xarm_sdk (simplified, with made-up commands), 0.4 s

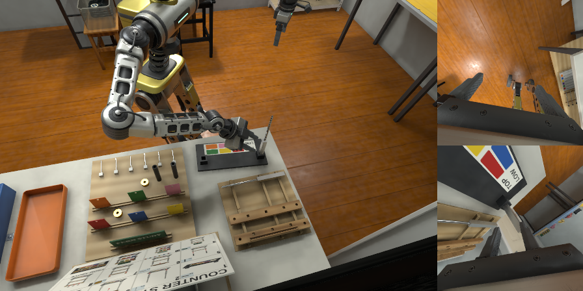R 519 -242 126, 64 36 -68, -17 93 33, 40. L 444 278 253, 0 0 -100, 0 -100 0, 110. Base. Camera 599 -798 898, -21 53 -83, 91 41 3
right.set_servo_cartesian([519.4, -242.5, 125.5, 154.3, 40.7, 172.9])
right.set_gripper_position(312)
left.set_servo_cartesian([444.0, 278.3, 252.8, 179.9, 0.0, 0.0])
left.set_gripper_position(850)
base.move(0.0, 0.0, 0.0)

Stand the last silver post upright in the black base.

right.set_servo_cartesian([523.5, -268.7, 106.9, 138.9, 18.7, 139.0])
left.set_servo_cartesian([444.1, 278.3, 252.8, 180.0, 0.0, 0.0])
base.move(-0.2, 0.0, 0.0)
